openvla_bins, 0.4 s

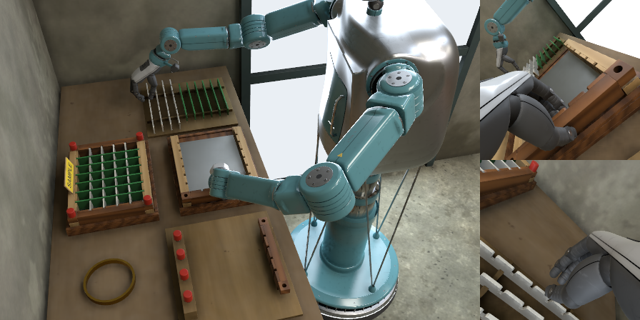R -324 -218 1678, 0 73 69, -97 16 -16, 12, tips 15 33 124, 21 60 125, 4 60 125. L -51 88 1375, -4 60 80, 21 79 -57, 19, tips 16 -30 124, 21 -64 125, 4 -64 125. Base. Camera 1065, 0 -73 -69

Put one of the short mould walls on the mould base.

128 128 128 128 128 128 32 128 128 128 128 128 128 128 128 128 129 131 129 112 130 126 10 128 128 128 128 128 128 128 128 128 128 128 128
